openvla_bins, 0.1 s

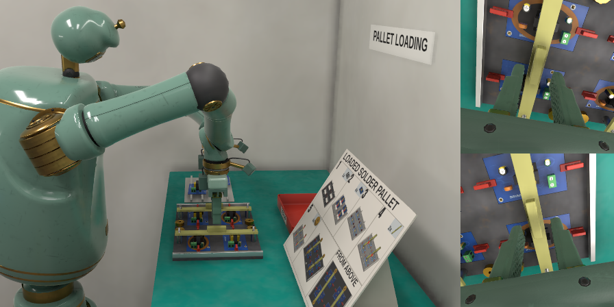R -36 162 1338, -1 96 27, 10 27 -96, 31. L -46 115 1494, -1 96 28, 7 28 -96, 30. Base. Camera 611, 1 -96 -28

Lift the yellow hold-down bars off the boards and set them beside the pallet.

128 128 128 128 128 128 71 128 128 128 128 128 128 70 128 128 128
